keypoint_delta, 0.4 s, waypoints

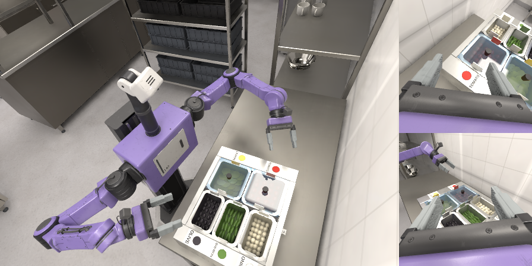R -188 692 262, 91 16 37, 40 -19 -90, 94. L 232 816 553, 3 55 -83, -100 0 -4, 85. Base. Camera 1072, -12 77 63, 99 15 0

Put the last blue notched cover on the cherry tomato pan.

done
